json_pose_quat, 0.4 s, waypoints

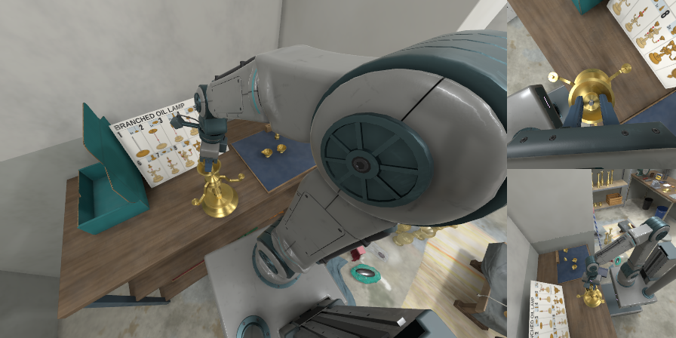R 371 102 256, 10 24 -97, 93 -36 0, 27. Base. Head -25 52. Camera -8 118 679, 56 -26 -79, -42 -91 0
{"arm": {"position": [0.371, 0.102, 0.256], "rotation": [0.071, -0.818, -0.560, -0.107], "gripper": 0.027}, "base": [0.000, 0.000, 0.000], "head": [-0.434, 0.907]}

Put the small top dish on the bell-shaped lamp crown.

{"arm": {"position": [0.371, 0.102, 0.255], "rotation": [0.070, -0.818, -0.560, -0.107], "gripper": 0.043}}
